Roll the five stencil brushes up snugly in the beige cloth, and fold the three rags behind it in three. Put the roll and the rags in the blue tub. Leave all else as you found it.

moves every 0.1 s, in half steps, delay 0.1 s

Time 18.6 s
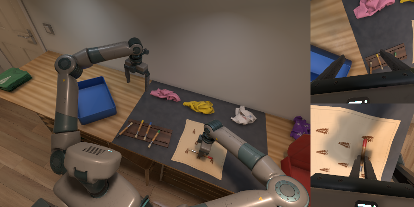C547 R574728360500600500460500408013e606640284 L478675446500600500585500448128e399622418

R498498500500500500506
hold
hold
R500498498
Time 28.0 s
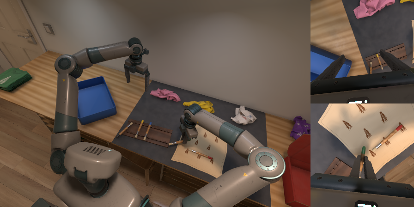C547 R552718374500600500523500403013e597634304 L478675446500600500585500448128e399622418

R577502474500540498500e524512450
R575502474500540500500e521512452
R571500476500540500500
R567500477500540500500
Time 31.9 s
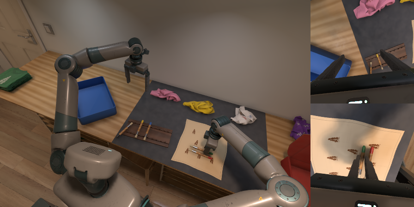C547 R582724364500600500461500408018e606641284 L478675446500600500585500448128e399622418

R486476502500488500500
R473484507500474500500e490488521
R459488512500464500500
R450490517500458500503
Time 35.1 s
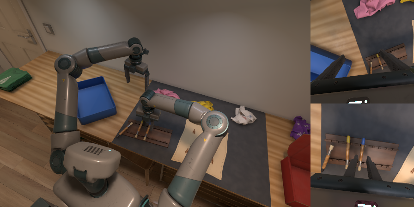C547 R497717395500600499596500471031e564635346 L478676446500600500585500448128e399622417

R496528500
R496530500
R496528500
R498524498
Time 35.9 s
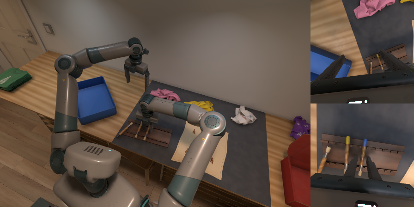C547 R496724395500600500596500472031e564640348 L478676446500600500585500448128e399622417

hold
hold
hold
R502498496
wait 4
R500498498500500500496
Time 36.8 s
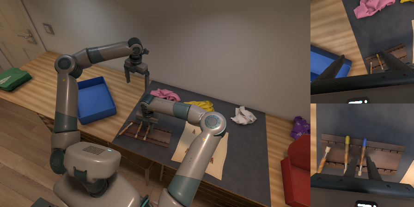C547 R496724395500600500596500472031e564640348 L478676446500600500585500448128e399622417

hold
R500498498500500500496
hold
R500498496500500500496
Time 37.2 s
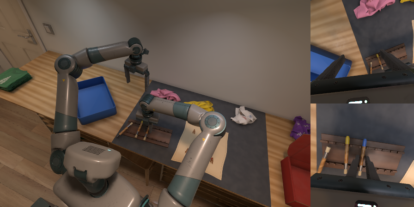C547 R496724395500600500596500472023e564640348 L478676446500600500585500448128e399622417

hold
R500498496500500500496
hold
R500498498500500500496
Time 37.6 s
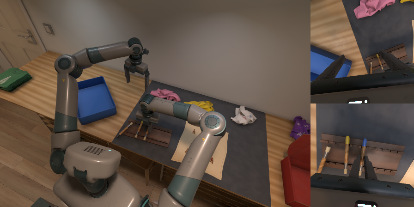C547 R496724395500600500596500472015e564640348 L478676446500600500585500448128e399622417

hold
R500500498500500500497
hold
R502500496500500500497
R502500496500500500497
R502500496500500500497
R500500498500500500497
R500500498500500500497
R500500498500500500497
R500498498500500500497
R500490498500500500497
R502480496500500500497
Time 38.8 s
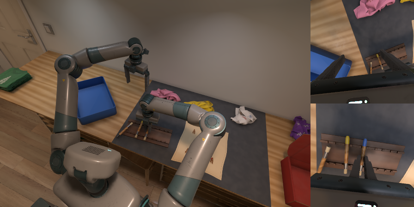C547 R496724395500600500596500472013e564640348 L478675446500600500585500448128e399622418

R502468496502500500497e501484490
R503462494502500500497e501480488
R503462494500500500497e499482490
R505466494500502500497e501486492
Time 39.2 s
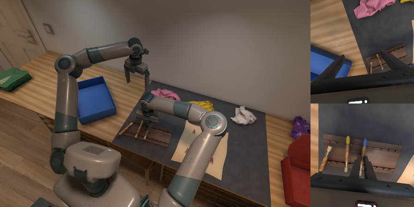C547 R496721395500600500596500472013e564637347 L478676446500600500585500448128e399622417

R515476492500514500497e507488487
R525486489500526500497e518488480
R538494482500536500506
R547496479500540500500
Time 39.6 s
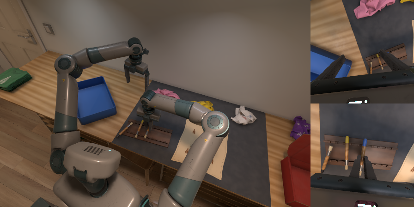C547 R498717394500600500594500466013e565635344 L478676447500600500585500448128e399622417

R553498476500542500500
R559498474500542500500
R564498471500542500500
R568498469500544500500e546492451
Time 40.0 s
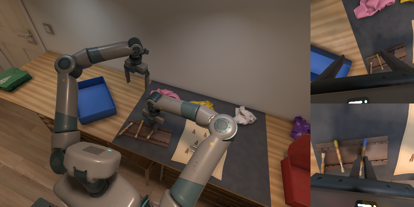C547 R506716391500600500584500445013e571633339 L478675446500600500585500448128e399622417

R574498468500544500500e546490447
R576498466500542500500e546492443
R580498464500542500500e549496441
R583498463500542500500e549500439
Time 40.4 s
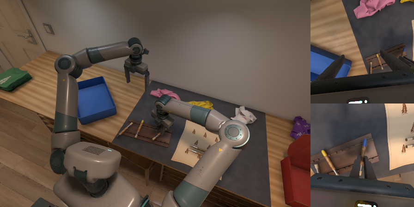C547 R517716387500600500568500427013e579631330 L478675446500600500585500448128e399622418

R585498463500544500500e549502437
R585498463500542500500e545502437
R586498463498542498500
R586498463498542498500
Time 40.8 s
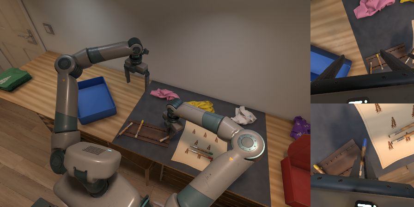C547 R531716381500600500549501413013e587631319 L478675446500600500585500448128e399622418

R586498463498544498500
R585498463500544500500
R582498465500542500500e535508433
R580498464500542500500e531506435
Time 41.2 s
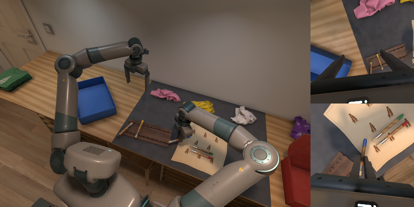C547 R545716376500600500526500404013e594632308 L478675446500600500585500448128e399622418

R576498466500542500500
R574498468500542498500
R570498469500542498500
R566498471500544498500
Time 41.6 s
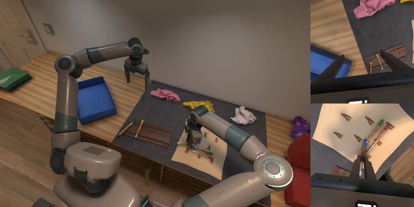C547 R558716371500600500503500400013e599633298 L478675446500600500585500448128e399622417

R561498472500544500500
R555498476500544500500e512504461
R549498477500542500500e510502467
R542498480500540498500e507500473
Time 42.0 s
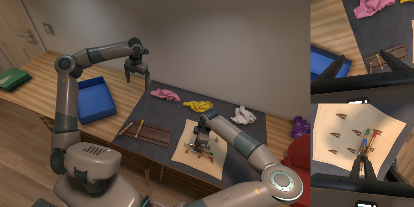C547 R568716367500600500479500402013e602634289 L478675446500600500585500448128e399622417

R530502485500528498500e506502483
R517508490
R509516493
R505520494500502500500
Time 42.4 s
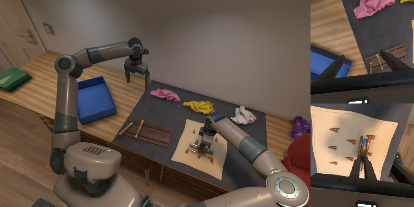C547 R574717364500600500462500408013e603634285 L478675446500600500585500448128e399622418

R504524496
R502524496
R502524496
R502524496
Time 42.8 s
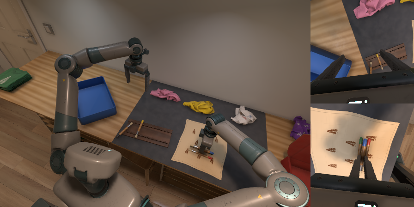C547 R575721364500600500461500408013e604636285 L478675446500600500585500448128e399622418

R502522496
R500518496
hold
hold
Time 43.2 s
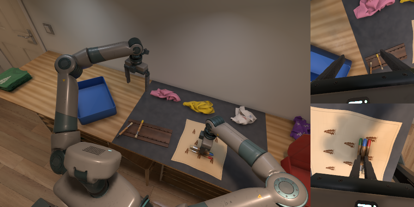C547 R576725363500600500461500408013e605638285 L478675446500600500585500448128e399622418

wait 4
R498498500
hold
hold
R498498500500500500510
R498498500500500500505
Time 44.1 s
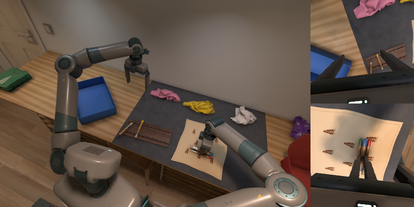C547 R576725363500600500461500408013e605639286 L478675446500600500585500448128e399622418

hold
hold
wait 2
R498490498
R498482498
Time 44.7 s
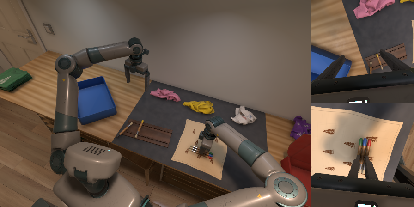C547 R575725363500600500461500408018e605639286 L478675446500600500585500448128e399622418

R498472498
R498468498e492484499
R498468498
R496470500500498500500
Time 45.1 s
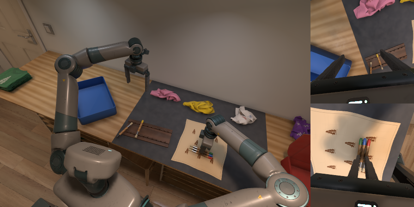C547 R575721363500600500461500408018e605637285 L478675446500600500585500448128e399622418

R485478504500488500500
R473486509500474500503
R458492516500464500500
R446494518500458500500
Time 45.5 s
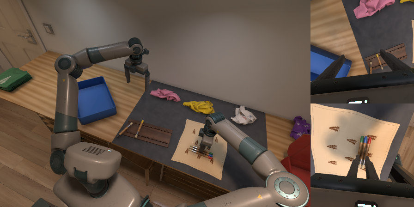C547 R573718364500600500468500405021e604635285 L478675446500600500585500448128e399622418

R435494523500458500500
R429496524500458500500e478488556
R423496528500458500500e473484561
R418496529500458500503
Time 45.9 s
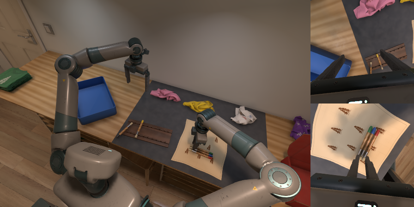C547 R563718368500600500492500400021e601634292 L478675446500600500585500448128e399622418

R412494533500456500500
R408496534500456500500
R404496536500458502500
R399496537500458502500e457492580
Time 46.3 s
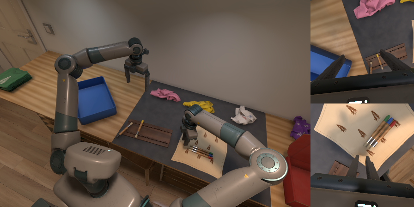C547 R549717374501600500516500401024e596632303 L478675446500600500585500448128e399622418

R397496537502458502500e451490581
R395496537502458500503
R395496537502458500500
R395498539500456500500
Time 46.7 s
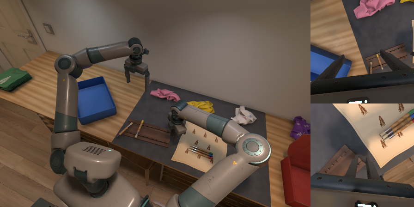C547 R533717380500600500539500408027e588630316 L478675446500600500585500448128e399622418

R397498539500456500500e439504582
R397498539500456502500e435506579
R399496537500458502500
R402496536502458502503
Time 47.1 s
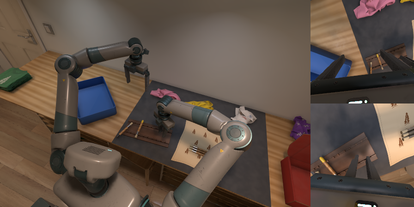C547 R516716386500600499560499420027e578630329 L478676446500600500585500448128e399622418

R406496534502458500500
R410498532502458500500
R414498531500458500500e437514558
R418498529500458502500e440514554
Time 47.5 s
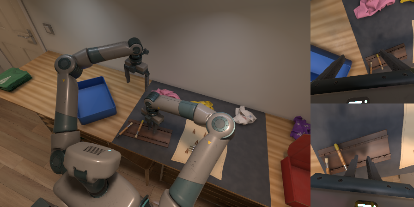C547 R501716392500600500577499436030e568631340 L478676446500600500585500448128e399622417

R427498526500456502500
R433496523502456500503
R442498520502458500500
R450498517502460500500
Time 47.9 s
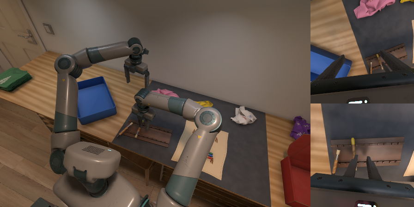C547 R489716397500600500590499457033e558633348 L478675446500600500585500448128e399622417

R464504512500470500500
R481512506
R492520501
R496526500
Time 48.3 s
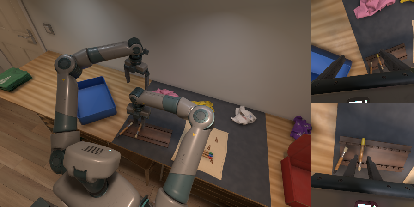C547 R483717399501600499596499471033e553636353 L478676447500600500585500448128e399622418

R496528500502500502497
R496530500
R498528500
R498524498
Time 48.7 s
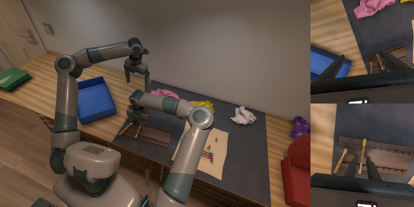C547 R482722400500600500596500472030e553638354 L478676446500600500585500448128e399622418

hold
R500506498
hold
hold
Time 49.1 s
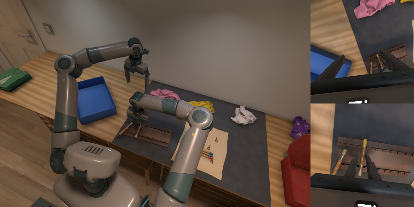C547 R482725400500600500596500472030e553640355 L478676446500600500585500448128e399622418

hold
hold
hold
R500498496
hold
R502498496
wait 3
R500498496500500500496
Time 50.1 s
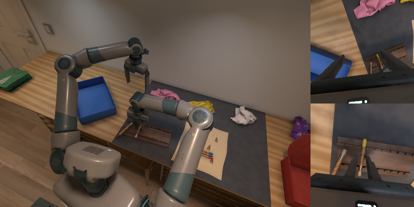C547 R483725400500600500596500472030e553640355 L478676446500600500585500448128e399622418

hold
R500498498500500500496
R500498498
R500498498500500500496
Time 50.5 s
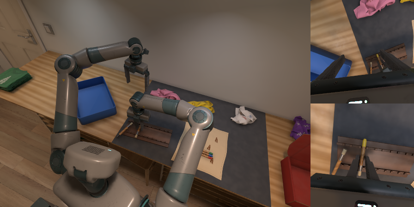C547 R483725399500600500596500472022e553640355 L478676446500600500585500448128e399622418

hold
R500498496500500500496
hold
R500498496500500500496
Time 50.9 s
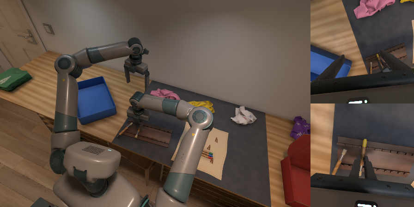C547 R483725399500600500596500472014e553640355 L478676446500600500585500448128e399622418

R500498498
R500498498500500500497
R500498498500500500497
R500498498500500500497
R500498496500500500506
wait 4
R502490498
R502480498e496488496
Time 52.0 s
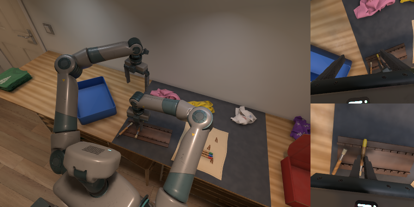C547 R482725399500600499596500472013e553640355 L478676446500600500585500448128e399622418

R502468496
R502462496
R503462494
R505468494500502500500
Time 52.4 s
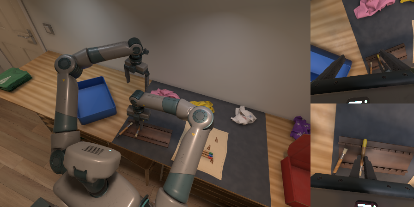C547 R483721399500600500596500472013e553638354 L478676446500600500585500448128e399622418

R515478492500512500500
R528486487500526500500
R540492482500534500500
R551496479500538500500
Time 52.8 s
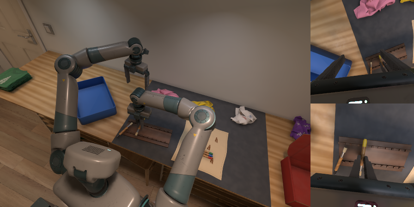C547 R485717399500600500594500466013e554635352 L478676447500600500585500448128e399622417

R557498476500540500500
R563498475500540500500e547484461
R570496471500540498500e549484457
R574496470500540498500e551486453
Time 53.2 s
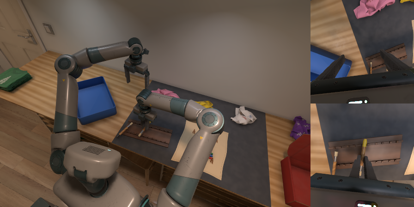C547 R493717395499600500585500447013e561633346 L478676446500600500585500448128e399622418

R578496468500540500500e556492450
R584498467500540500500e558494446
R588498465500540500500e561494442
R590498464500540500500e559496440
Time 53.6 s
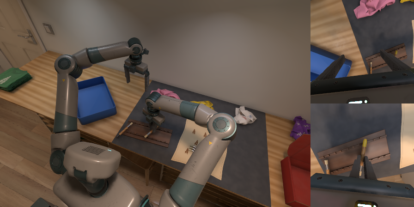C547 R506716391500600500571500429013e570631338 L478676446500600500585500448128e399622418

R592498464500540500500
R592498464500540500500
R595498462498540500500
R595498462498540498500e554502431
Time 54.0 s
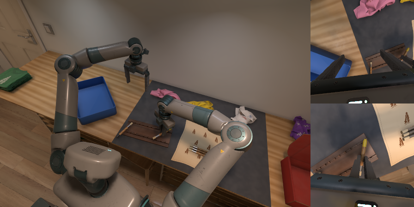C547 R520716386500600500553500415013e580630328 L478676446500600500585500448128e399622418

R595498462500540498500e550502431
R595498462500538498500e548502429
R595498462500540500500e546506429
R592498464500540500500
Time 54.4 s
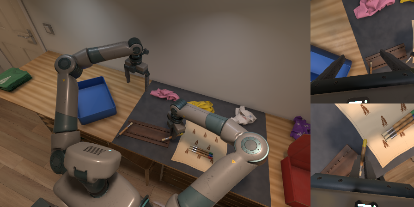C547 R536716380500600500533500406013e589630316 L478675446500600500585500448128e399622418

R590498464500540500500
R588498465498540498500
R584498467498540498500
R580498468500540498500e526508445
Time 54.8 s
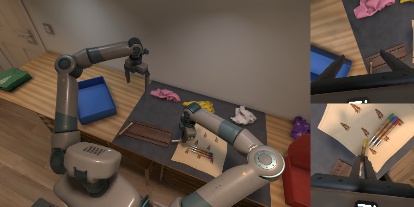C547 R551716375500600500511500401013e596632304 L478675446500600500585500448128e399622418

R576498470500540500500e522506446
R570498471500540500500
R565498473500540500500
R559498474500540498500
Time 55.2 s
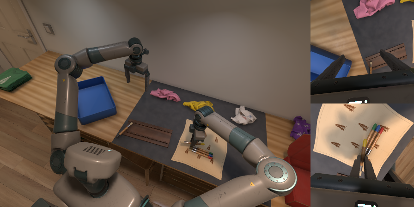C547 R563716370500600500488500401013e600633295 L478675446500600500585500448128e399622418

R553498478500540498500
R544498481500536498500
R532502485500526500500
R519508490
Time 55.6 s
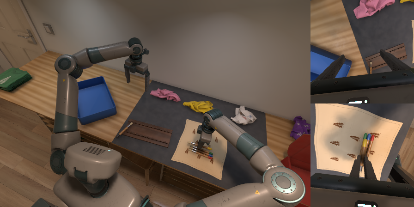C547 R573716367500600500467500406013e602634288 L478675446500600500585500448128e399622418

R509514493500506500500
R505520494
R502522496
R502524496e503508506
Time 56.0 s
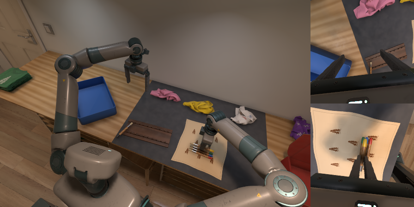C547 R575718366500600500461500408013e603635286 L478675446500600500585500448128e399622418

R502526496
R502524496
R502522496
R502516496
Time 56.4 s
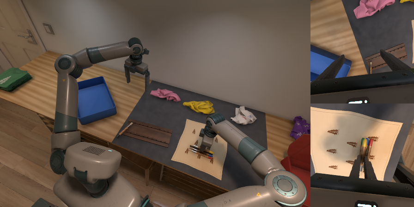C547 R576723365500600500461500408013e604637287 L478675446500600500585500448128e399622418

R500510496
hold
hold
hold
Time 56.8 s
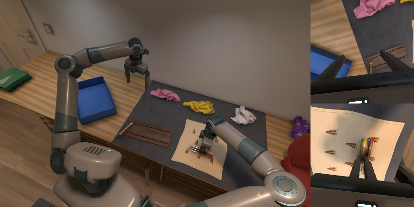C547 R576725365500600500461500408013e605638287 L478675446500600500585500448128e399622418

hold
hold
R498498500
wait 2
R498498500500500500510
R498498500500500500505
hold
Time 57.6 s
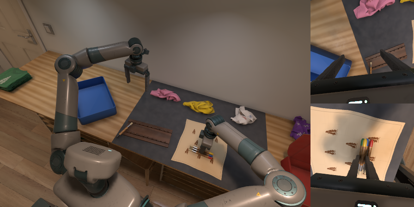C547 R576725365500600500461500408021e605638287 L478675446500600500585500448128e399622418

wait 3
R498490498
R498482498
R498472498
R498468498
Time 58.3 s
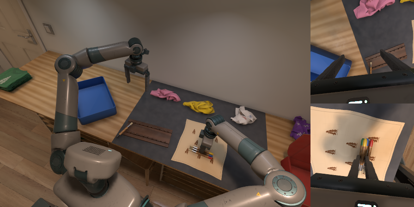C547 R576724365500600500461500408018e605638287 L478675446500600500585500448128e399622418

R498466498
R496470500
R484478502500490500500
R467488506500482500503e490488521
